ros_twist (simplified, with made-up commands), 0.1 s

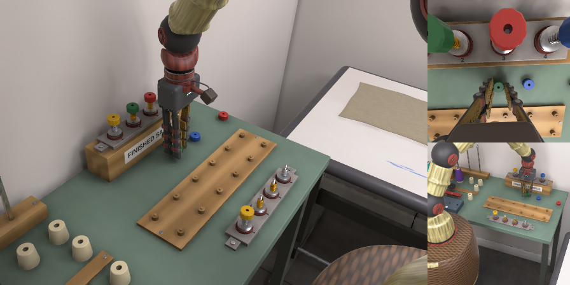R 614 -253 33, 0 0 -100, 3 -100 0, 26. Camera 147 349 623, 42 -68 -60, -82 -57 7

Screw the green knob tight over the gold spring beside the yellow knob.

twist: {linear: {x: -0.008, y: 0.000, z: 0.158}, angular: {x: 0.00, y: -0.01, z: 0.09}}
gripper: {position: 0.020}
